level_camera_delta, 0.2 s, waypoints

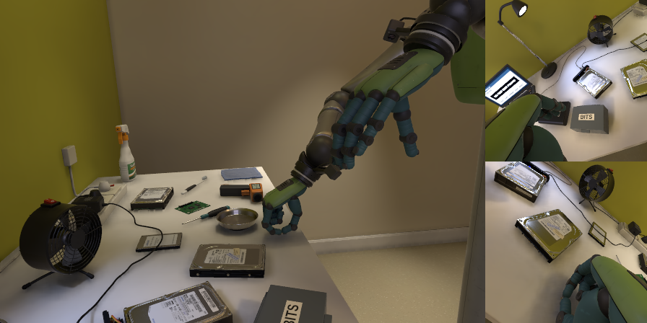R 74 361 725, -3 100 -4, -98 -4 -19, 0, tips 17 37 106, 19 52 108, 7 44 68, -10 41 61, -21 40 55. L 178 105 446, 0 100 0, 96 0 27, 96, tips 15 12 123, 21 -106 124, 4 -106 125, -13 -107 122, -28 -104 102. Camera 373, -1 24 97, 100 4 0

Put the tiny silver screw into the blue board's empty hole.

R499500500524493508500t500503499i500498498m500500501r500500500l500500500 L500500500
